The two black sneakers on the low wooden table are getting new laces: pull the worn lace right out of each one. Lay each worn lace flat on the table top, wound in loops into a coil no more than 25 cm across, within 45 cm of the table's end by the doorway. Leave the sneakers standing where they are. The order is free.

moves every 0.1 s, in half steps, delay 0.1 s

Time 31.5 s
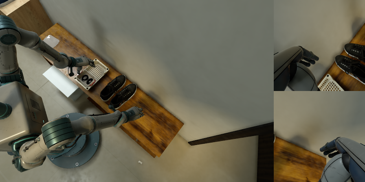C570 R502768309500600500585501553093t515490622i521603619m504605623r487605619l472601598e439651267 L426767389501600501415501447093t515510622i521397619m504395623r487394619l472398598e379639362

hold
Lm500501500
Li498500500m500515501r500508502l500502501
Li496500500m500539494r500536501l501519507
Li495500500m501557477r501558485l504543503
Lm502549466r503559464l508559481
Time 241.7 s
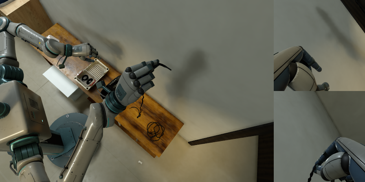C570 R516602305585497552497400499000t516545623i517556621m507537576r492529564l483531556e437659210 L452712376550587506414550489013t515475622i515430623m506464587r492469578l482467570e331695414

R500462500e500462500 L500460500e500462500
R500462498e500462500 L500462500e500462500
R500462500e500462500 L500462500e500462500
R500462500e500462500 L500460500e500462500
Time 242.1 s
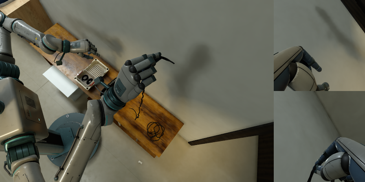C570 R516593305585497552497400499000t516545623i517556621m507537576r492529564l483531556e437650210 L452703376550587506414550489013t515475622i515430623m506464587r492469578l482467570e331687414

R500462500e500462500 L500462500e500462500
R500462500e502462500 L500464500e500462500
R500460500e502460500 L500460500e500460500
R500458500e500458500 L500458500e498458500
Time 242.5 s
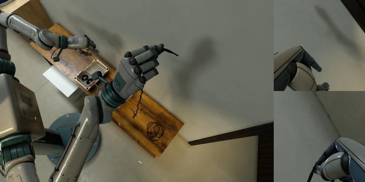C570 R516584305585497552497400499000t516545623i517556621m507537576r492529564l483531556e437642210 L452694376550587506414550489013t515475622i515430623m506464587r492469578l482467570e331679414

R500460500e500458500 L500460500e498458500
R500458500e500458500 L500458500e500458500
R500460500e500460500 L500460500e500460500
R500466500e500462500 L500464500e498462500
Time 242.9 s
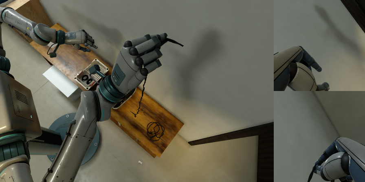C570 R516575305585497552497400499000t516545623i517556621m507537576r492529564l483531556e437633210 L452685376550587506414550489013t515475622i515430623m506464587r492469578l482467570e331669414

R500472500e502466498 L500470500e498464500
R500476500e502472498 L500478500e498470500
R500484500e502482500 L500486500e498480500
R500490500e500490500 L500490500
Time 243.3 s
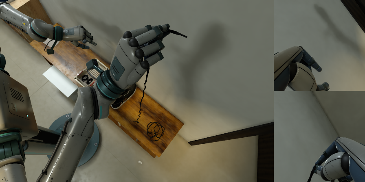C570 R516569305585497552497400499000t516545623i517556621m507537576r492529564l483531556e437625209 L452679376550587506414550489013t515475622i515430623m506464587r492469578l482467570e331662414

hold
hold
hold
hold
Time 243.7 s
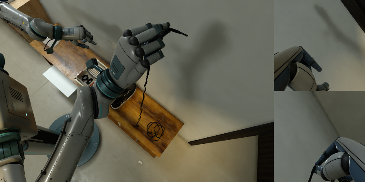C570 R516568305585497552497400499000t516545623i517556621m507537576r492529564l483531556e437624209 L452679376550587506414550489013t515475622i515430623m506464587r492469578l482467570e331660414

hold
hold
hold
hold
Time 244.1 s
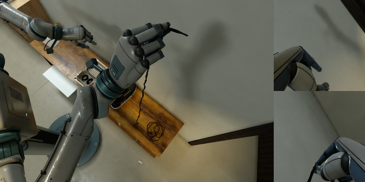C570 R516568305585497552497400499000t516545623i517556621m507537576r492529564l483531556e437624209 L452678376550587506414550489013t515475622i515430623m506464587r492469578l482467570e331660414

hold
hold
hold
hold
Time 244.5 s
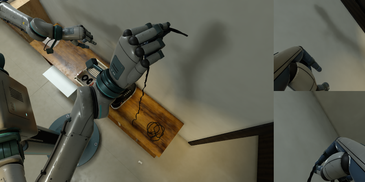C570 R516568305585497552497400499000t516545623i517556621m507537576r492529564l483531556e437624209 L452678376550587506414550489013t515475622i515430623m506464587r492469578l482467570e331660414

hold
hold
hold
hold
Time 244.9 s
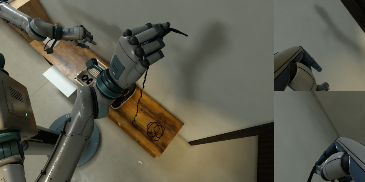C570 R516568305585497552497400499000t516545623i517556621m507537576r492529564l483531556e437624209 L452678376550587506414550489013t515475622i515430623m506464587r492469578l482467570e331660414

hold
hold
hold
hold
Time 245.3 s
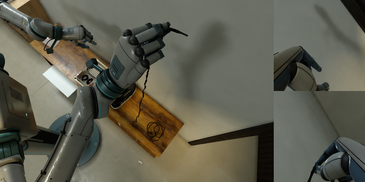C570 R516568305585497552497400499000t516545623i517556621m507537576r492529564l483531556e437624209 L452678376550587506414550489013t515475622i515430623m506464587r492469578l482467570e331660414

hold
hold
hold
hold
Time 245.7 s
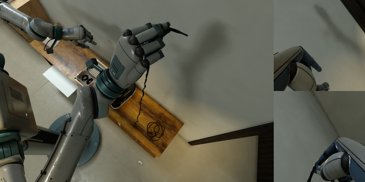C570 R516568305585497552497400499000t516545623i517556621m507537576r492529564l483531556e437624209 L452678376550587506414550489013t515475622i515430623m506464587r492469578l482467570e331660414

hold
hold
hold
hold
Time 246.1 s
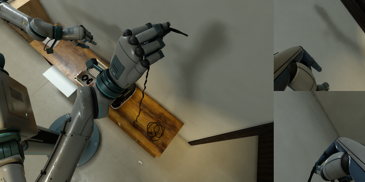C570 R516568305585497552497400499000t516545623i517556621m507537576r492529564l483531556e437624209 L452678376550587506414550489013t515475622i515430623m506464587r492469578l482467570e331660414

hold
hold
hold
hold
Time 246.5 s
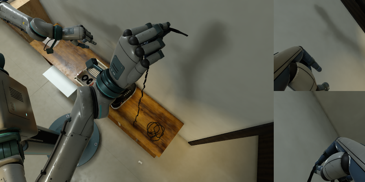C570 R516568305585497552497400499000t516545623i517556621m507537576r492529564l483531556e437624209 L452678376550587506414550489013t515475622i515430623m506464587r492469578l482467570e331660414

hold
hold
hold
hold
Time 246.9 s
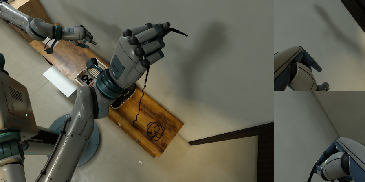C570 R516568305585497552497400499000t516545623i517556621m507537576r492529564l483531556e437624209 L452678376550587506414550489013t515475622i515430623m506464587r492469578l482467570e331660414

hold
hold
hold
hold
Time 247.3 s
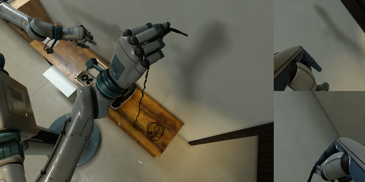C570 R516568305585497552497400499000t516545623i517556621m507537576r492529564l483531556e437624209 L452678376550587506414550489013t515475622i515430623m506464587r492469578l482467570e331660414

hold
hold
hold
hold
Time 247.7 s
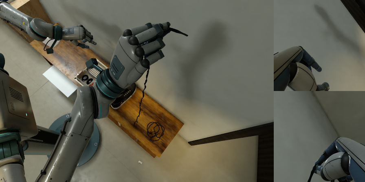C570 R516568305585497552497400499000t516545623i517556621m507537576r492529564l483531556e437624209 L452678376550587506414550489013t515475622i515430623m506464587r492469578l482467570e331660414

hold
hold
hold
hold
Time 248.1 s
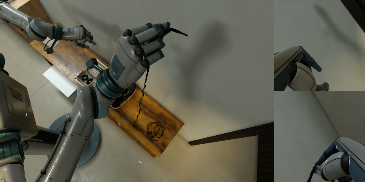C570 R516568305585497552497400499000t516545623i517556621m507537576r492529564l483531556e437624209 L452678376550587506414550489013t515475622i515430623m506464587r492469578l482467570e331660414

hold
hold
hold
hold
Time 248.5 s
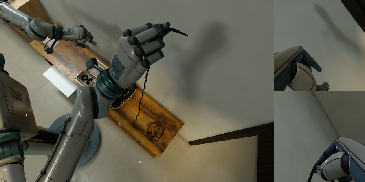C570 R516568305585497552497400499000t516545623i517556621m507537576r492529564l483531556e437624209 L452678376550587506414550489013t515475622i515430623m506464587r492469578l482467570e331660414

hold
hold
hold
hold
hold
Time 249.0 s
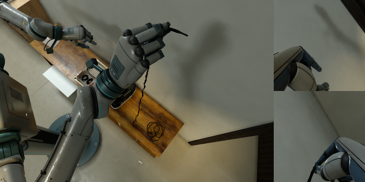C570 R516568305585497552497400499000t516545623i517556621m507537576r492529564l483531556e437624209 L452678376550587506414550489013t515475622i515430623m506464587r492469578l482467570e331660414

hold
hold
hold
hold
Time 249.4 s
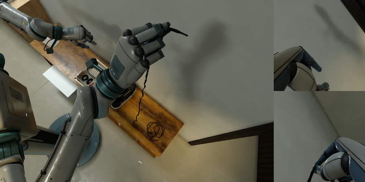C570 R516568305585497552497400499000t516545623i517556621m507537576r492529564l483531556e437624209 L452678376550587506414550489013t515475622i515430623m506464587r492469578l482467570e331660414

hold
hold
hold
hold
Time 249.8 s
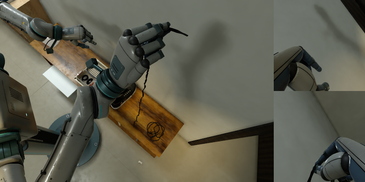C570 R516568305585497552497400499000t516545623i517556621m507537576r492529564l483531556e437624209 L452678376550587506414550489013t515475622i515430623m506464587r492469578l482467570e331660414

hold
hold
hold
hold
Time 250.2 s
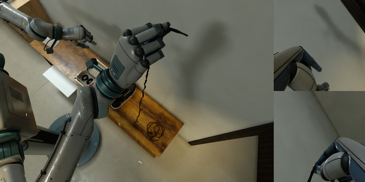C570 R516568305585497552497400499000t516545623i517556621m507537576r492529564l483531556e437624209 L452678376550587506414550489013t515475622i515430623m506464587r492469578l482467570e331660414

hold
R519514502
R541528507498500502500
R558542522497500505500
R566550536497500505500 L502500502
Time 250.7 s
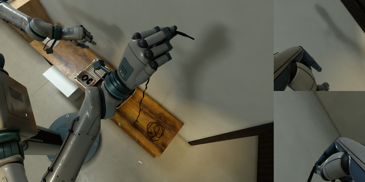C570 R522572306585498552498400499000t516545623i517556621m507537576r492529564l483531556e439625210 L451678376550587506414550489013t515475622i515430623m506464587r492469578l482467570e331660414

R560556556497500505500
R547558571497500505500
R525558583497502505500
R503558587497502505500e524496560
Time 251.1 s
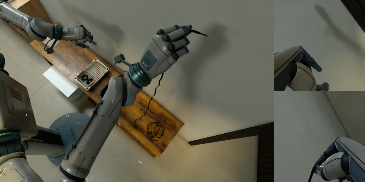C570 R533583317585502552502400502000t516545623i517556621m507537576r492529564l483531556e446625221 L452678376549587506414550489013t515475622i515430623m506464587r492469578l482467570e331660414

R481556586497500505500e516496552
R461556581497500507500e508492543
R441554567497502507500
R426554552497502505500
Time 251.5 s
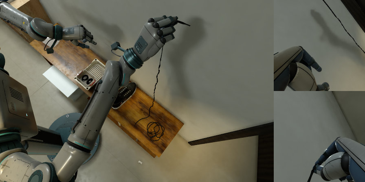C570 R529598338585508552506400504000t516545623i517556621m507537576r492529564l483531556e449624232 L452678376549587506414550489013t515475622i515430623m506464587r492469578l482467570e331660414

R413552534497500505500
R409552515497500505500
R408550492497500505500e486490474
R412550475497500505500e485496462
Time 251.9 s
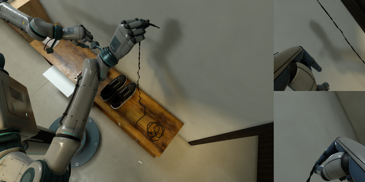C570 R509609344585511551510401506000t516545623i517556621m507537576r492529564l483531556e447620234 L452678376550587506414550489013t515475622i515430623m506464587r492469578l482467570e331660414

R420550455497500505500e482502449
R430550438497500505500e481512435
R452550423497500505500
R472552414497500505500
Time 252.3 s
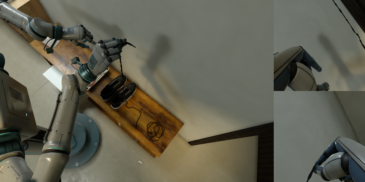C570 R492620333585515551513401508000t516545623i517556621m507537576r492529564l483531556e443621223 L452678376550587506414550489013t515475622i515430623m506464587r492469578l482467570e331660414

R491554408497500505500
R507552406497500505500
R523552411497500505500
R538552415497500507500
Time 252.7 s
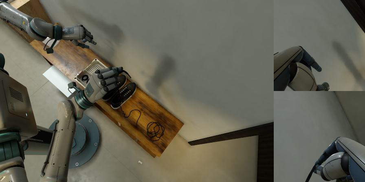C570 R491632313584519550517402510000t516545623i517556621m507537576r492529564l483531556e438634202 L452678376550587506414550489013t515475622i515430623m506464587r492469578l482467570e331660414

R555554426497500507500
R567554435497500505500
R577554452497500505500
R587554466497500505500
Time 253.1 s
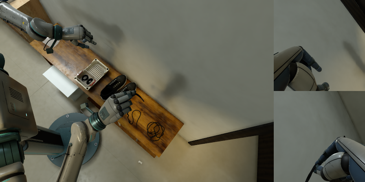C570 R504644297583524550521403512000t516545623i517556621m507537576r492529564l483531556e431655189 L452678376550587506414550489013t515475622i515430623m506464587r492469578l482467570e331660414

R591552484497500505500
R592554500497500507500
R592554518497500505500e556448555
R588552533497500505500e563452572
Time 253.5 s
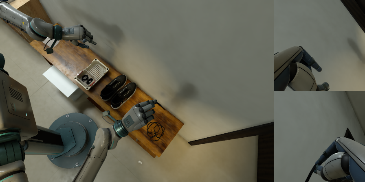C570 R524656294582528549525404514000t516545623i517556621m507537576r492529564l483531556e435652192 L452678376550587506414550489013t515475622i515430623m506464587r492469578l482467570e331660414

R579552552497500505500e567458585
R568550565497502505500e564472594
R550550577497502505500i502488496
R538552586497502505500
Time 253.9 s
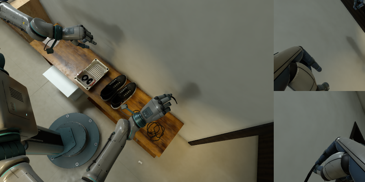C570 R540668306581533549528405517000t516545623i517557621m507537576r492529564l483531556e449644209 L452678376549587506414550489013t515475622i515430623m506464587r492469578l482467570e331660414

R521552592497502505500
R505552595497500507500
R487550595497500507500
R469552589497502505500
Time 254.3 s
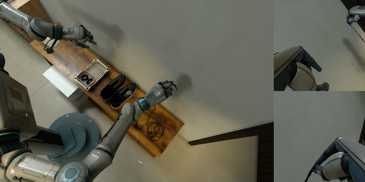C570 R544679323580536548531407519000t516545623i517557621m507537576r492529564l483531556e458644231 L452678376549587507414550489013t515475622i515430623m506464587r492469578l482467570e331660414

R453554582497502505500e515522564
R440552571497502505500
R429552557497500505500
R420552545497500505500
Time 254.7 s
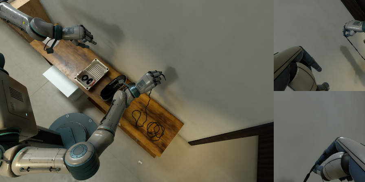C570 R533692343578541547535409521000t516545623i517557621m507537576r492529564l483531556e462648245 L452678376550587506414550489013t515475622i515430623m506464587r492469578l482467570e331660414

R416552529497500505500
R419548514497500503500
R433540501497500503500e502512508
R452528495
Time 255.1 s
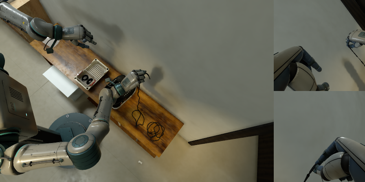C570 R515703348577544546538410523000t516545623i517557621m507537576r492529564l483531556e462650253 L452678376550587506414550489013t515475622i515430623m506464587r492469578l482467570e331660414

R474516496500500502500
hold
hold
hold
